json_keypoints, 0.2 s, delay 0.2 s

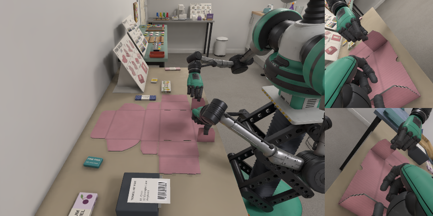R 373 -131 68, 0 17 -99, 0 99 17, 11, tips 17 31 102, 17 71 108, 6 43 75, -10 41 66, -21 39 59. L 374 92 67, 2 -17 -98, -1 99 -17, 11, tips 16 -31 102, 17 -71 108, 6 -43 75, -10 -40 67, -21 -39 60. Base. Camera 530 701 560, 2 -84 -55, -100 -2 0
{"right": {"points": [372.8, -151.3, 185.9, 373.4, -146.1, 65.0, 373.2, -115.4, 70.3], "thumb": [16.6, 31.0, 102.3], "index": [16.7, 71.0, 107.8], "middle": [6.1, 43.3, 74.7], "ring": [-9.7, 40.7, 66.0], "little": [-20.9, 39.3, 59.2]}, "left": {"points": [372.0, 112.4, 185.4, 373.7, 107.0, 64.6, 373.9, 76.6, 69.9], "thumb": [16.1, -31.1, 101.9], "index": [16.9, -70.7, 107.5], "middle": [6.1, -43.2, 74.6], "ring": [-9.6, -40.2, 66.5], "little": [-21.4, -39.1, 60.0]}, "base": [0.0, 0.0, 0.000]}

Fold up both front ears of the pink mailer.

{"right": {"points": [376.1, -157.0, 168.3, 375.2, -152.8, 47.2, 375.1, -119.4, 53.1], "thumb": [16.8, 24.2, 106.9], "index": [17.4, 62.8, 107.8], "middle": [6.1, 43.3, 74.8], "ring": [-9.7, 40.7, 66.1], "little": [-20.6, 39.2, 59.2]}, "left": {"points": [375.4, 117.4, 167.6, 375.5, 113.4, 46.4, 375.7, 79.7, 52.4], "thumb": [16.8, -23.5, 106.4], "index": [18.1, -62.6, 107.6], "middle": [6.1, -43.2, 74.5], "ring": [-9.7, -39.7, 65.8], "little": [-21.2, -39.1, 60.1]}, "base": [0.0, -0.2, 0.000]}
